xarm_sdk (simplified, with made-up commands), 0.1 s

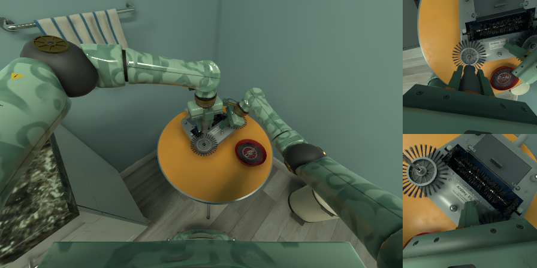R 611 -106 811, 3 51 -86, 99 12 11, 0. L 507 -12 931, 1 0 -100, 33 -94 0, 32. Base. Head 0 52. Camera 152 0 1334, 62 0 -79, 0 -100 0
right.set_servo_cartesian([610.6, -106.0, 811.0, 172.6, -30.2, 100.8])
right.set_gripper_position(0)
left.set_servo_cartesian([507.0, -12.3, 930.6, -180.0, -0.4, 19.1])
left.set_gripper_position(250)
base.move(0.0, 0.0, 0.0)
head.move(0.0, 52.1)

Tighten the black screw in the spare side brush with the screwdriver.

right.set_servo_cartesian([610.0, -105.9, 803.5, 172.8, -29.8, 100.7])
right.set_gripper_position(1)
left.set_servo_cartesian([508.4, -12.3, 930.1, -180.0, -0.4, 19.6])
left.set_gripper_position(0)
